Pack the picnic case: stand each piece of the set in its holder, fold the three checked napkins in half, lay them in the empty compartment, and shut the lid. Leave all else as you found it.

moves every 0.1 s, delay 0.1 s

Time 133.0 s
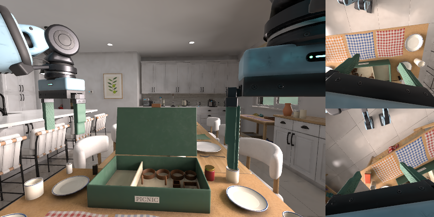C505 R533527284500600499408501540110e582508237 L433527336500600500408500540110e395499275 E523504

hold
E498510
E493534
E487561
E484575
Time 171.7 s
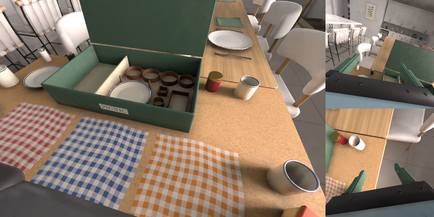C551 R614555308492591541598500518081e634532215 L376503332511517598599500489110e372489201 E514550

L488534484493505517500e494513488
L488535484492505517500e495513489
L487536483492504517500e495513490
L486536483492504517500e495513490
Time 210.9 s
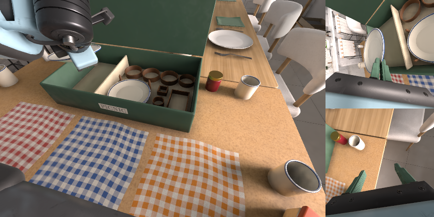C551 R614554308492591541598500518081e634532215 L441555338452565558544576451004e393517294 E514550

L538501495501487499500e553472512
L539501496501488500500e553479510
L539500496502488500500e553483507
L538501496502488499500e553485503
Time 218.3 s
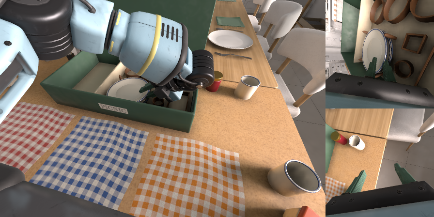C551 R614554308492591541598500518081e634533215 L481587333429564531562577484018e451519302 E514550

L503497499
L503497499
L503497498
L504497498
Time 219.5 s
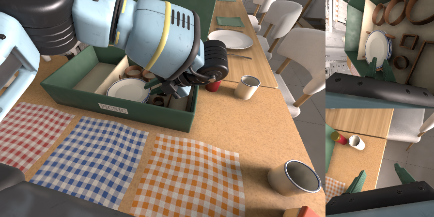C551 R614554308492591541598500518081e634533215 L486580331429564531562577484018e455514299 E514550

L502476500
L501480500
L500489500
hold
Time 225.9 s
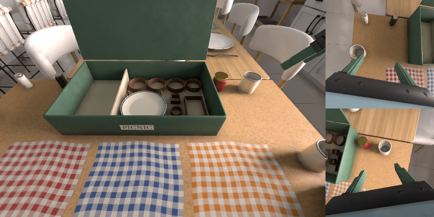C549 R590555334483591538591500542081e633533249 L364558309509588546598499482088e351541213 E500548

B500527500
B500524500
B500520500
B500516500
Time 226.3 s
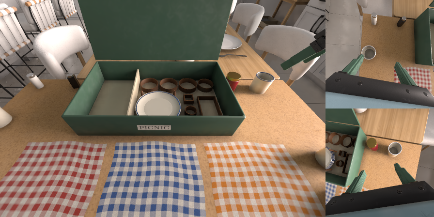C549 R590555334483591538591500542081e632533248 L364558309510588546598499482088e350541213 E500548

B500511500
B500506500
hold
hold
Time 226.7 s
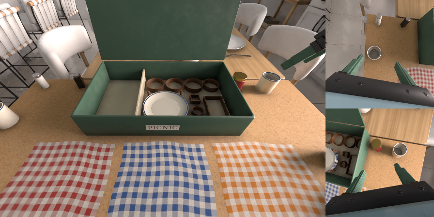C549 R590555334483591538591500542081e633533248 L364558309510588546598499482088e351541213 E500548

hold
hold
R496504507500502500497
R493508515501504500500
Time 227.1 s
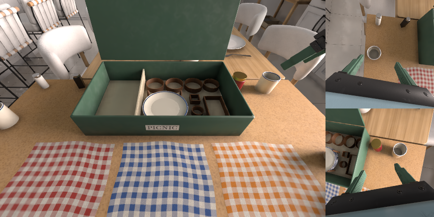C549 R590555334482591538591500542081e632533249 L364558309509588546598499482088e351541213 E500548

R489512523501506500500
R487514528502508501497
R485516529502508501500
R486516529501508500497
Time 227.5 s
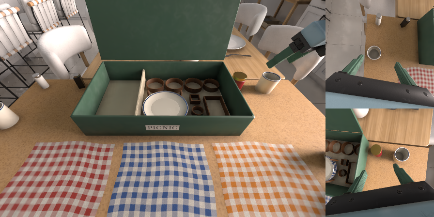C549 R586560343485590541594500533075e628534255 L364558309509588546598499482088e351541213 E500548

R486516529501508500500
R486516529502508500500
R486516529502509501500
R487517526502508501500
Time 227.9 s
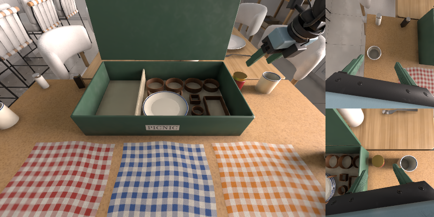C549 R579568358491589544598500520072e618536268 L364558309509588546598499482088e351541213 E500548

R492521517502505500500e489503511
R497524508e497506503
R499520503
R500514500
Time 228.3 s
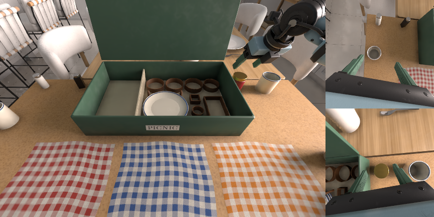C549 R576577364494588546599500514072e615538271 L364558309509588546598499482088e351541213 E500548

R500507499
hold
hold
hold
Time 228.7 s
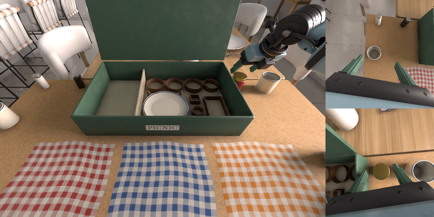C549 R575581364494588547599500514072e615540271 L364558309509588546598499482088e351541213 E500548

R500506501
R500512501
R500516500
R500516500
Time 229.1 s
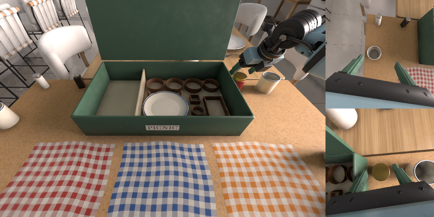C549 R575584364493588547599500514072e615541271 L364558309509588546598499482088e351541213 E500548

R500514500
R500512500
R500510500
R500507500
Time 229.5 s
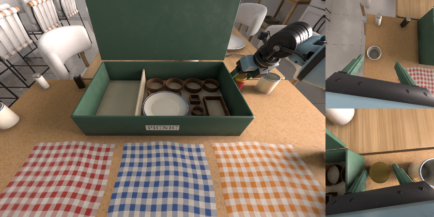C549 R575590364493588547599500514072e616544270 L364558309509588546598499482088e351541213 E500548

hold
hold
R500500500500500500460
R500500500500500500460
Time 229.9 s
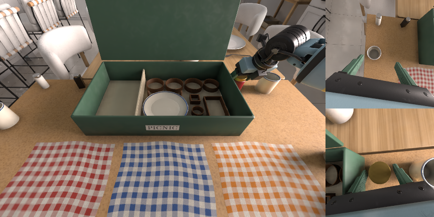C549 R575592364493588547599500514072e616545270 L364558309509588546598499482088e351541213 E500548

R500500500500500500460
R500500500500500500460
R500500500500500500490
R500500500500500500490
R500500500500500500490
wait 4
R500493500500502500500
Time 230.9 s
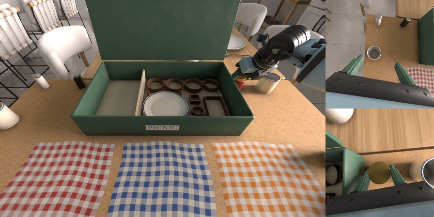C549 R575592364493588547599500514052e616545270 L364558309509588546598499482088e351541213 E500548

R500484500500504500500
R500474500500506500500
R501468499500508500500
R501467499500508500500
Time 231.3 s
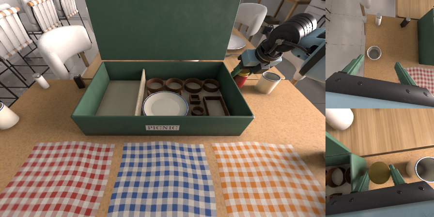C549 R576584364497588547600500507052e615542271 L364558309509588546598499482088e351541213 E500548

R501468500500508500500
R501468500500508500500
R501468500500508500500e493481504
R499470500500508500500
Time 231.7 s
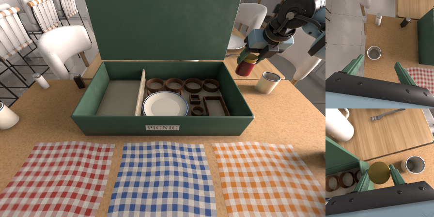C549 R576569364503588547600500494052e613536272 L364558309509588546598499482088e351541213 E500548

R497473499500509500500
R494479499500511500500
R492484499500512500500
R488489500500514500500
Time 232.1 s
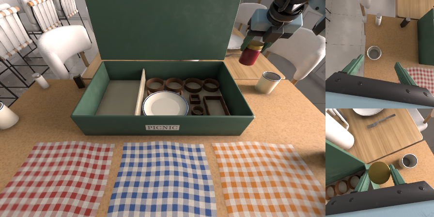C549 R574558364510588546598500479052e609529274 L364557309509588546598499482088e351541213 E500548

R486494499500516500500
R483497499500516500500
R483498499500515500500
R482499499500515500500
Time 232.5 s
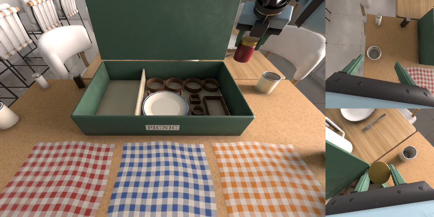C549 R568556364520588542590500456052e601526278 L364557309509588546598499482088e351541213 E500548

R482500499500516500500
R481500498500516500500
R482500498500516500500
R482500498500516500500
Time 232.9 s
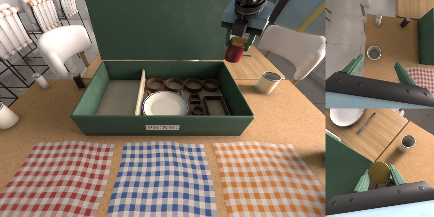C549 R560556363530588536577500436052e591524283 L364557309509588546598499482088e351541213 E500548

R481500498500516500500
R481500499500515500500
R482500499500515500500
R486505498500514500500
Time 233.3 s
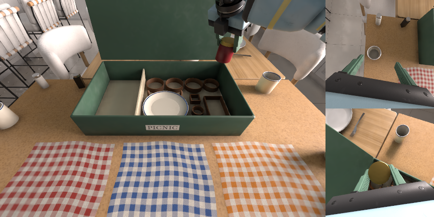C549 R551556362539588527556500417052e576523288 L364557309509588546598499482088e351541213 E500548

R490511499500512500500
R495518500500507500500
R498524501
R501529501
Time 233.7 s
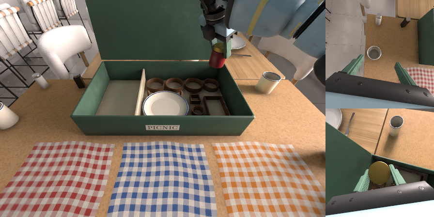C549 R548562362542588522547500411052e571526289 L364557309509588546598499482088e351541213 E500548

R503530501
R503528501
R503524501
R502519500
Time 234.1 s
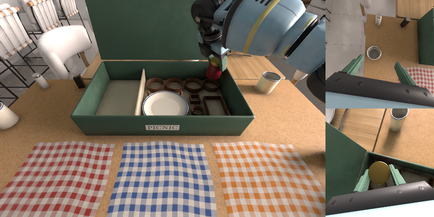C549 R549575363542588522547500412052e574532290 L364557309509588546598499482088e351541213 E500548

R501512500
R501506500
R500501500
hold
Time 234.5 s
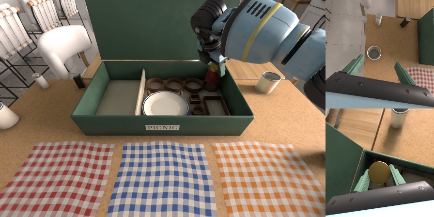C549 R550580363541588522547500412052e575535290 L364557309509588546598499482088e351541213 E500548

hold
R500500500
R501502500
R501504501
R501504501
R501504501
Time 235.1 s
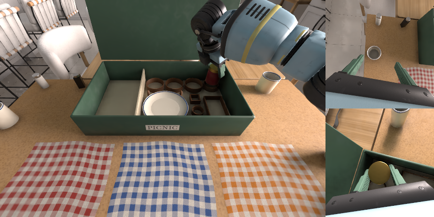C549 R550582363541588522547500412052e575536290 L364557309509588546598499482088e351541213 E500548

R501504500
R501504500
R500503500
R500502500
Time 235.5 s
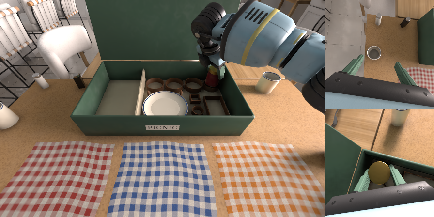C549 R550584363541588522547500412052e575537290 L364557309509588546598499482088e351541213 E500548

R500502500
R500503500
R500503500
R500503500
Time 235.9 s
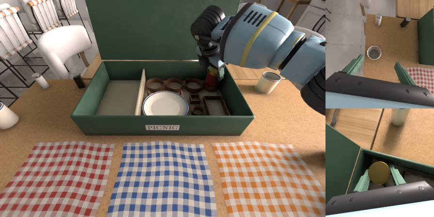C549 R550585363541588522547500412052e575538290 L364557309509588546598499482088e351541213 E500548

R500502500
R499502500
R499503500
R500503500
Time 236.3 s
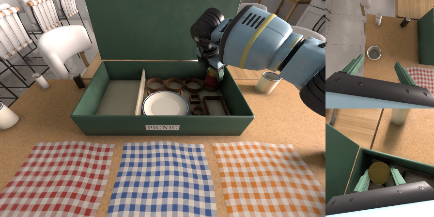C549 R550586363541588522547500412052e575538290 L364557309509588546598499482088e351541213 E500548

R500503500
R500503500
R500503500
R500503500
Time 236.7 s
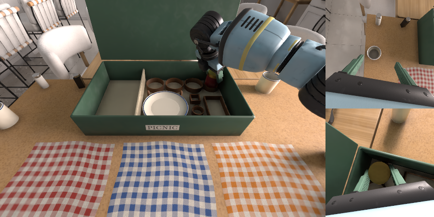C549 R550588363541588522547500412052e575539290 L364557309509588546598499482088e351541213 E500548

R500503499
R500502499
R500503500
hold
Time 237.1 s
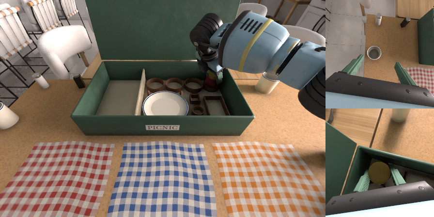C549 R550589363542588523547501412052e576540290 L364557309509588546598499482088e351541213 E500548

R500500500
hold
hold
hold
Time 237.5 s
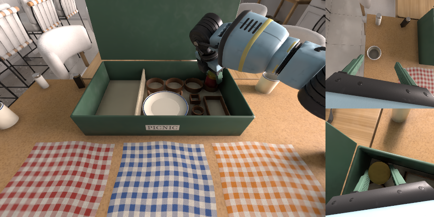C549 R550589363542588522547500412052e575540290 L364557309509588546598499482088e351541213 E500548

hold
hold
R500500500500500500510
R500500500500500500508
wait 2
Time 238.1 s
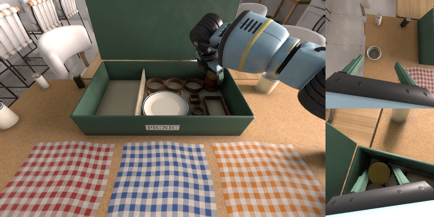C549 R550589363542588522547500412061e575540290 L364557309509588546598499482088e351541213 E500548

hold
hold
R500495500
R500487500
R499477500
